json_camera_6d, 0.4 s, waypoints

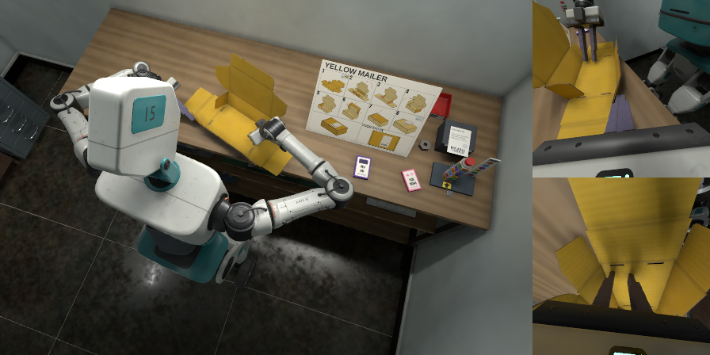R -41 -189 1360, -27 -10 96, -80 58 -17, 30. L -312 -248 1366, 67 65 35, -60 76 -25, 0. Base. Camera 2035, -4 -33 -94
{"right": {"position": [-0.041, -0.189, 1.360], "rotation": [0.537, 0.808, 0.241, -0.798, 0.580, -0.166], "gripper": 0.030}, "left": {"position": [-0.312, -0.248, 1.366], "rotation": [0.426, 0.046, -0.903, -0.604, 0.758, -0.247], "gripper": 0.000}, "base": [0.000, 0.000, 0.000]}

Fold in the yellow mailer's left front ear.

{"right": {"position": [-0.041, -0.181, 1.373], "rotation": [0.544, 0.808, 0.225, -0.794, 0.582, -0.172], "gripper": 0.030}, "left": {"position": [-0.265, -0.267, 1.356], "rotation": [0.426, 0.046, -0.903, -0.604, 0.758, -0.247], "gripper": 0.000}, "base": [0.000, 0.000, 0.000]}
